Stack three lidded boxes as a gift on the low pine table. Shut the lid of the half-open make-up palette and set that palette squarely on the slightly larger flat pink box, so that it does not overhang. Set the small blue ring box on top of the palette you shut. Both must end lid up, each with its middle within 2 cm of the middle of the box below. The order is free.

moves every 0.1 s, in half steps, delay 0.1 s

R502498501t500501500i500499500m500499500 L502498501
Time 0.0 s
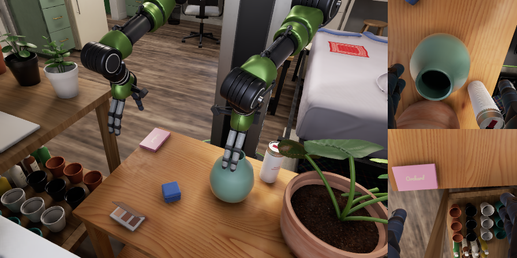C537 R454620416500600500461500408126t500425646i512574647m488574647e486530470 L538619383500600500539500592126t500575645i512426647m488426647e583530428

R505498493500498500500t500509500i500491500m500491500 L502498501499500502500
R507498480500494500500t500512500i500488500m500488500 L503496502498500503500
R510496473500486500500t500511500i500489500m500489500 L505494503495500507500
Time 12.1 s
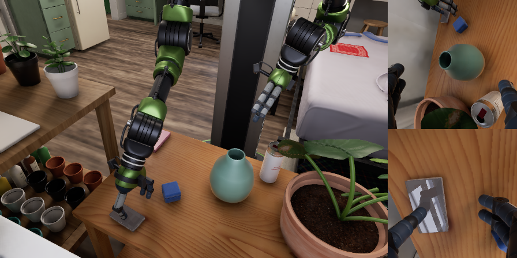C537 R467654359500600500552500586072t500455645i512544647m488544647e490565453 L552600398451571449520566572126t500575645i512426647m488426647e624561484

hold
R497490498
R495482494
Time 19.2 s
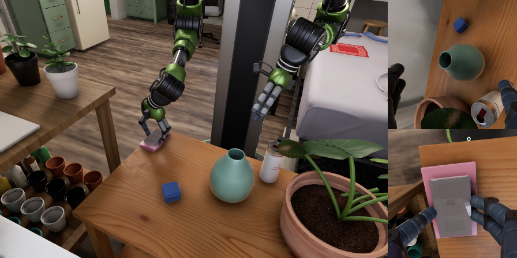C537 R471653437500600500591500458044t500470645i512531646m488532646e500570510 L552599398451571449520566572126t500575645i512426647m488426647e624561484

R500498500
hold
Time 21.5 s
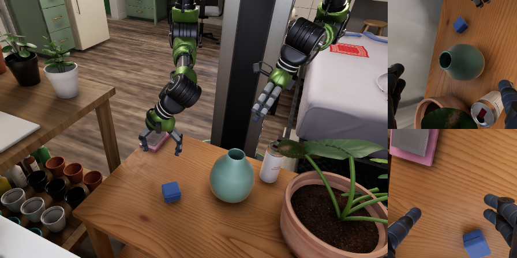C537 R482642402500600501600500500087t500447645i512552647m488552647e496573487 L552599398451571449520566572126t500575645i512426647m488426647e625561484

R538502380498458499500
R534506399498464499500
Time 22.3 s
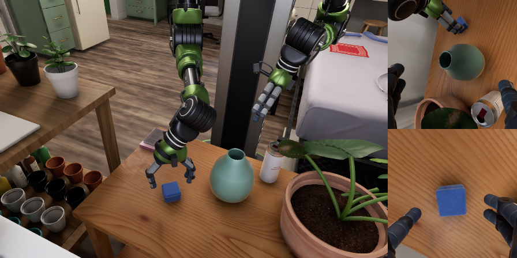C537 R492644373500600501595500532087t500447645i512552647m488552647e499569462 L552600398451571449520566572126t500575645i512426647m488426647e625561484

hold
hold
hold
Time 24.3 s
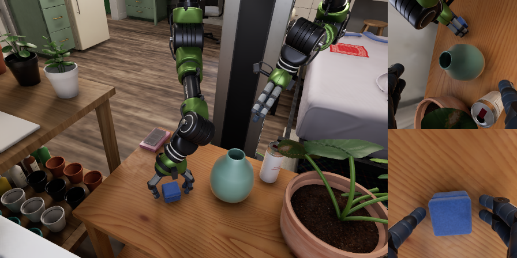C537 R492656373500600500594500533074t500454645i512545647m488545647e500567458 L552600398451571449520566572126t500575645i512426647m488426647e624561484

R500500500i500488500
Rt500512500i500488500m500488500
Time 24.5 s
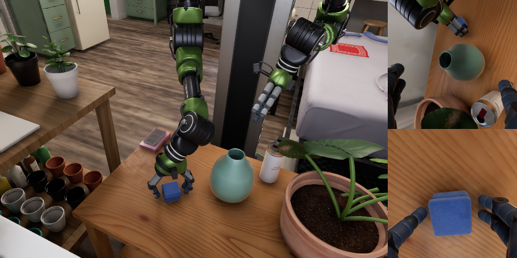C537 R492656373500600500594500533067t500458645i512542647m488542647e500567458 L552600398451571449520566572126t500575645i512426647m488426647e624561484

Rt500512500i500488500m500488500
R500500503t500511500i500488500m500488500
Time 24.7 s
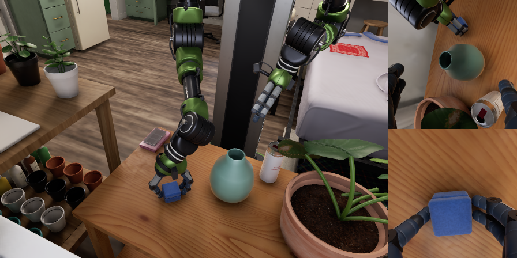C537 R492656373500600500594500533051t500466645i512534647m488534647e500567458 L552599398451571449520566572126t500575645i512426647m488426647e624561484

Rt500503499i500498499m500498499
Rt500509497i500494498m500494498
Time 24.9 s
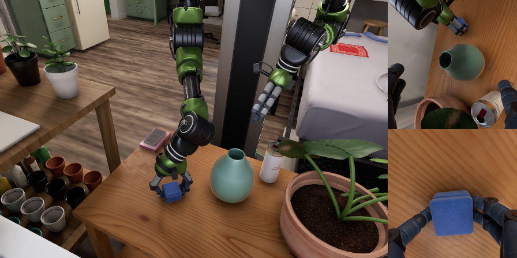C537 R492656372500600500594500533046t500468646i512531647m488531647e500567458 L552599398451571449520566572126t500575645i512426647m488426647e624561484

Rt500515495i500490497m500490497
hold
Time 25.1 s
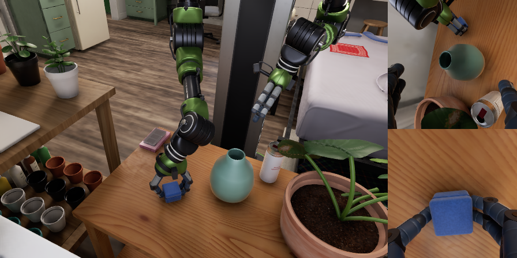C537 R492656373500600500594500533046t500468646i512531647m488531647e500567458 L552599398451571449520566572126t500575645i512426647m488426647e624561484

R499496502t500515496i500487497m500487497
R500488503
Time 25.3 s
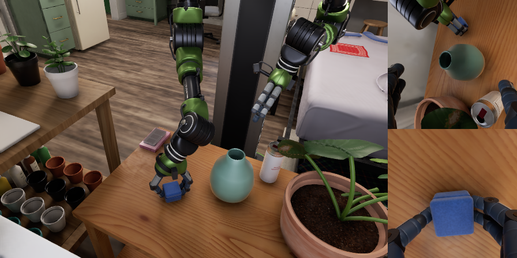C537 R492656373500600500594500533045t500470645i512531647m488532647e500567458 L552600398451571449520566572126t500575645i512426647m488426647e624561484

R498478506
R496466517499506502500
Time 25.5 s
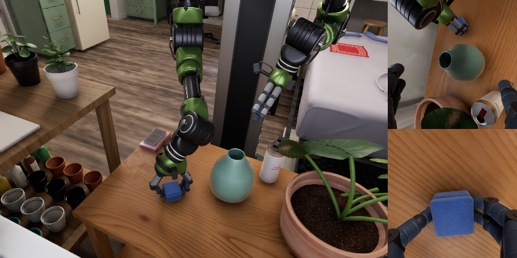C537 R492656373500600500594500533045t500470645i512531647m488531647e500568458 L552600398451571449520566572126t500575645i512426647m488426647e624561484

R491456530499512502500
R483452552500520500500
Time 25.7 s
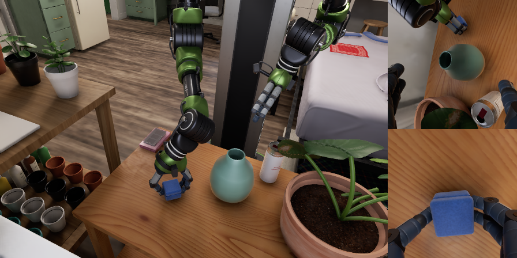C537 R492653373500600500595500533045t500470645i512531647m488531647e499568460 L552600398451571449520566572126t500575645i512426647m488426647e624561484

R478450570500526500500
R471456592500534500500
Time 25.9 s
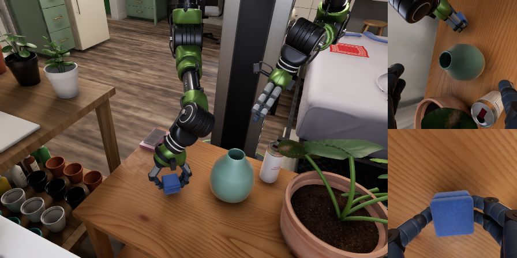C537 R491649377500600500596500528045t500470645i512531647m488531647e499569464 L552600398451571449520566572126t500575645i512426647m488426647e624561484

R468460607500538500500
R463468618500542500500
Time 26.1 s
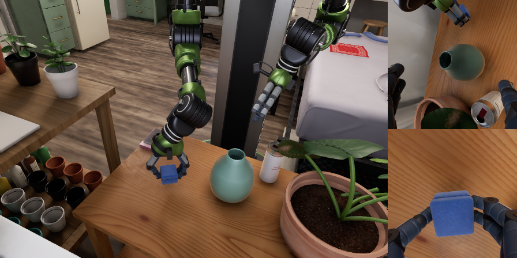C537 R488645383500600500598500519045t500470645i512531647m488531647e498571471 L552600398451571449520566572126t500575645i512426647m488426647e624561484

R461474624502542501500
R460482626502542501500
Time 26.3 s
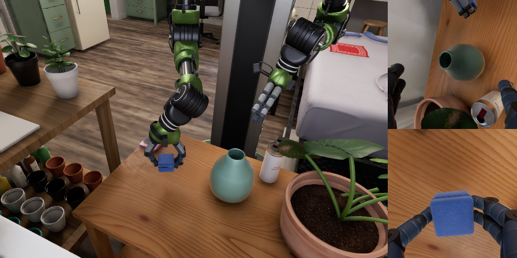C537 R485642393500600499600500507045t500470645i512531647m488531647e497572480 L552599398451571449520566572126t500575645i512426647m488426647e624561484

R462488627502542501500
R460494626502542501500
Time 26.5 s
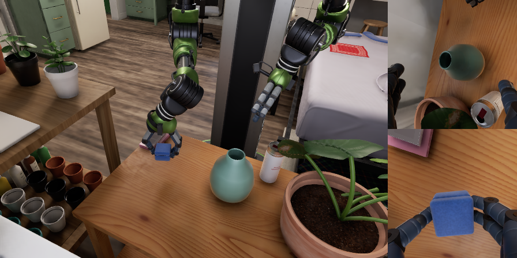C537 R482640404500600499600500495045t500470645i512531647m488531647e496573488 L552599398451571449520566572126t500575645i512426647m488426647e624561484

R461500624502540501500
R465508615502538501500
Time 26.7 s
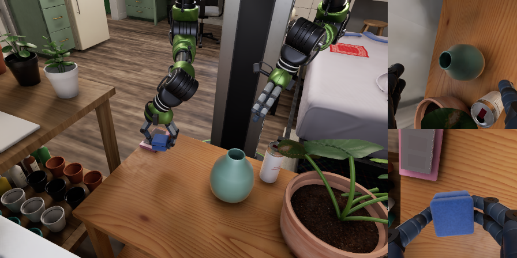C537 R478640414500600500599500483045t500470645i512531647m488531647e496572497 L552599398451571449520566572126t500575645i512426647m488426647e624561484

R470514601500534500500
R476522583500528500500
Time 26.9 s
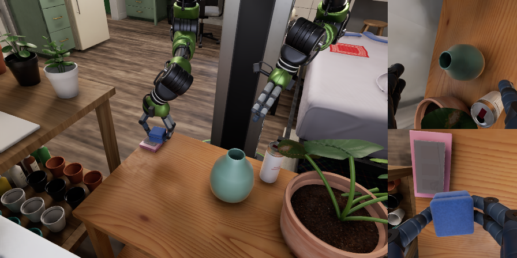C537 R475640424500600500596500472045t500470645i512531647m488531647e497571504 L552599398451571449520566572126t500575645i512426647m488426647e624561484

R479526564500522500500
R487526542
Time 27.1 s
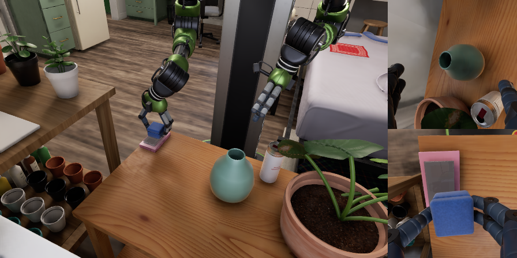C537 R473642432500600499593500463045t500470645i512531647m488531647e499570510 L552599398451571449520566572126t500575645i512426647m488426647e624561484

R493524524502506501500
R497516510
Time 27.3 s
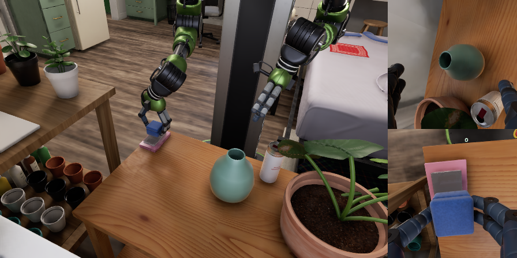C537 R471645437500600499591500458045t500470645i512531647m488531647e500570513 L552599398451571449520566572126t500575645i512426647m488426647e624561484

hold
hold
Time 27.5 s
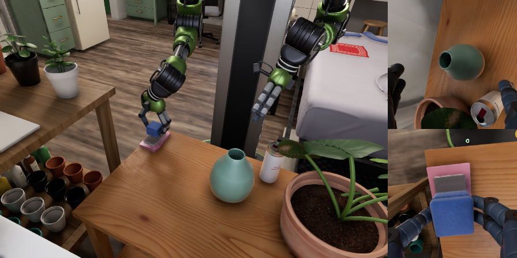C537 R471646438500600500591500458045t500470645i512531647m488531647e500570513 L552599398451571449520566572126t500575645i512426647m488426647e624561484

hold
hold
hold
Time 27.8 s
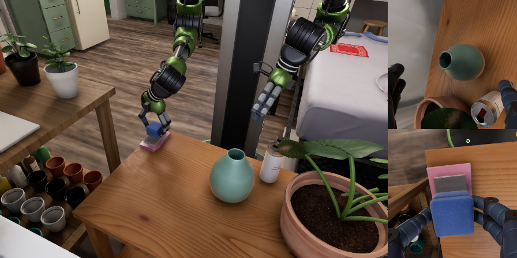C537 R471646437499600500591501458045t500470645i512531647m488531647e500570512 L552599398451571449520566572126t500575645i512426647m488426647e624561484

hold
R501500498
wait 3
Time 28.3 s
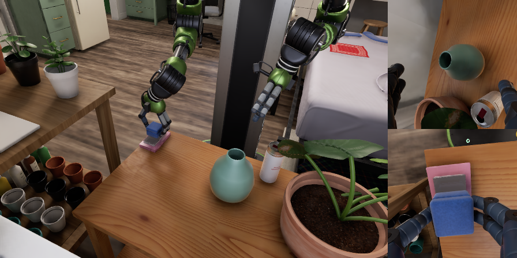C537 R471646437499600500591501458045t500470645i512531647m488531647e500570512 L552599398451571449520566572126t500575645i512426647m488426647e624561484

hold
R499502502
R496506502
R496508502
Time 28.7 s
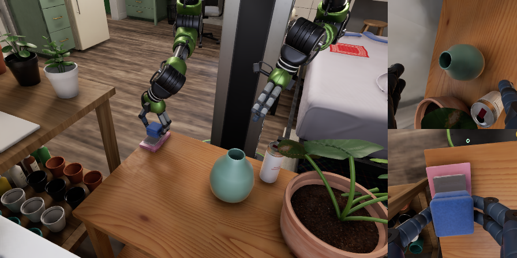C537 R471646437499600500591501458045t500470645i512531647m488531647e500570512 L552599398451571449520566572126t500575645i512426647m488426647e624561484

R496510502
R499510502
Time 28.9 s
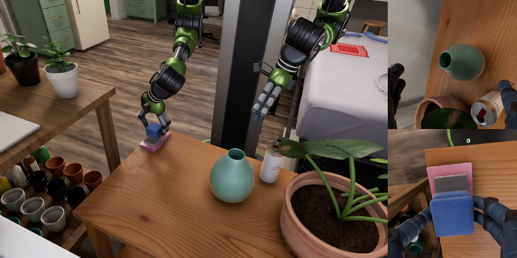C537 R471647437499600500591501458045t500470645i512531647m488531647e500570512 L552599398451571449520566572126t500575645i512426647m488426647e624561484

R499510502
R500510500
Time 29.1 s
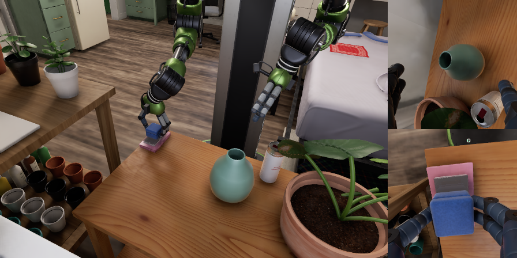C537 R471648438499600500591501458045t500470645i512531647m488531647e500570512 L552599398451571449520566572126t500575645i512426647m488426647e624561484

R500510500
R502510501
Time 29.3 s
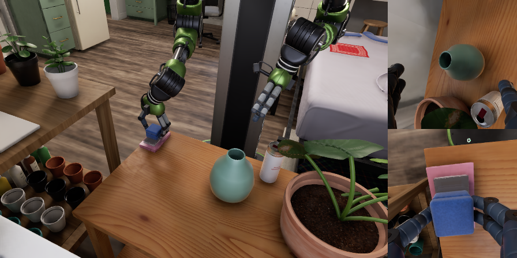C537 R470649437499600500591501458045t500470645i512531647m488531647e500570512 L552599398451571449520566572126t500575645i512426647m488426647e624561484

R502510501
R500498500
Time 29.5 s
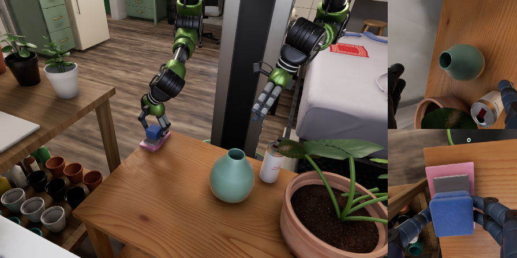C537 R471649437499600500591501458044t500469645i512531646m488531646e500570512 L552599398451571449520566572126t500575645i512426647m488426647e624561484

hold
hold
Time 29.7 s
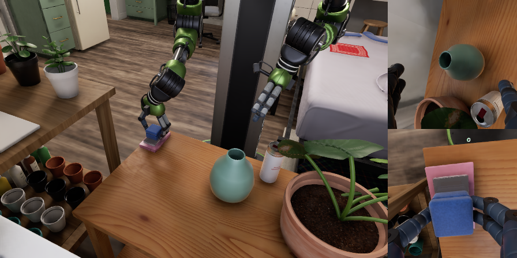C537 R471649437499600500591500458044t500469645i512531646m488531646e500570512 L552599398451571449520566572126t500575645i512426647m488426647e624560484

hold
hold
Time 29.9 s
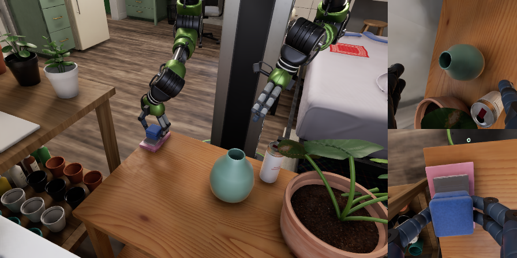C537 R470649437499600500591501458045t500469645i512531646m488531646e500570512 L552599398451571449520566572126t500575645i512426647m488426647e624561484

hold
R500498503t500509498i500493499m500493499
Rt500502500i500499500m500499500
Rt500499500i500501500m500501500
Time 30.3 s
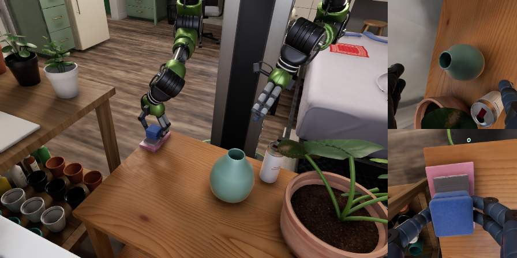C537 R470649437499600500591501458045t500469645i512531646m488531646e500570512 L552599398451571449520566572126t500575645i512426647m488426647e624561484

R502496501t500497500i500502500m500502500
R502490501t500496500i500503500m500503500
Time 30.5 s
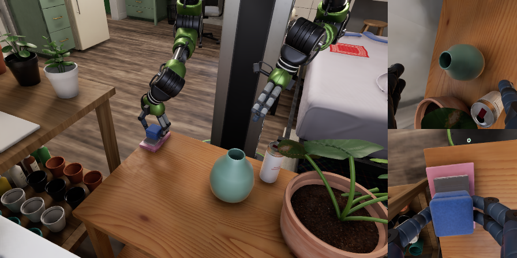C537 R470649438499600500591501458047t500468645i512532647m488532647e500570512 L552599398451571449520566572126t500575645i512426647m488426647e624561484

R502480501t500494500i500506500m500506500
R500464503t500486500i500514500m500514500
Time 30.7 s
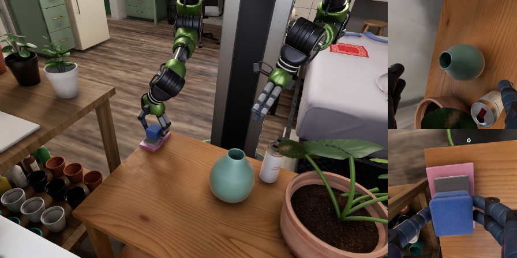C537 R471649438499600500591501458050t500466645i512533646m488533647e500570512 L552599398451571449520566572126t500575645i512426647m488426647e624561484

R502448504t500487500i500513500m500513500
R506430512i500510500m500510500
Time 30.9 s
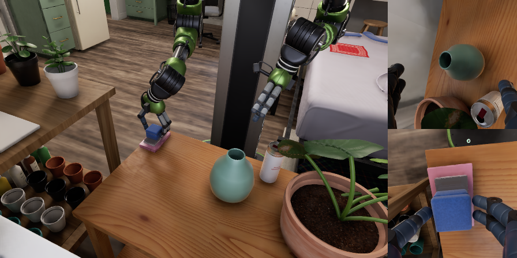C537 R471646438499600500591501458059t500461645i512538647m488538647e500570513 L552599398451571449520566572126t500575645i512426647m488426647e624561484

R512418521
R519412535
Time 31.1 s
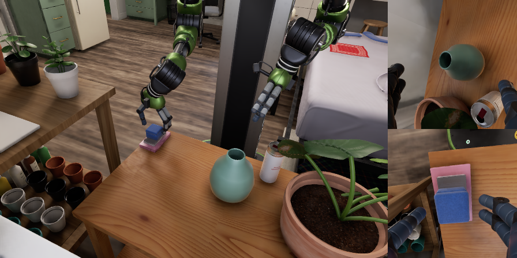C537 R471641438499600500591501458076t500453645i512546647m488546647e500569514 L552599398451571449520566572126t500575645i512426647m488426647e624561484

R524412546
R527426556
